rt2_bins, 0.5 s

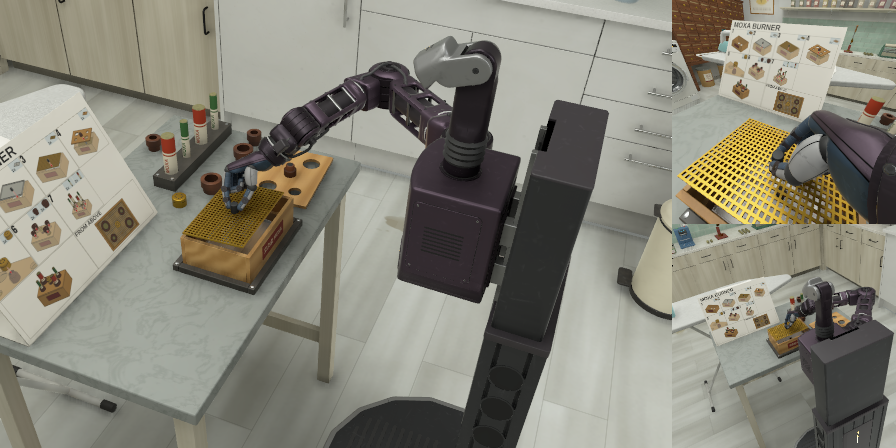R 482 -16 115, -6 58 -81, 99 11 0, 5, tips 14 27 104, 14 50 106, 6 38 52, -8 35 47, -18 35 43. Base. Camera -91 988 996, 26 -73 -63, -93 -37 5

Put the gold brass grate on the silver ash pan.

0 126 124 127 129 127 129 255 128 128 128 128 128 128 128 128 128 128 129 128 128 129 127 128 128 128
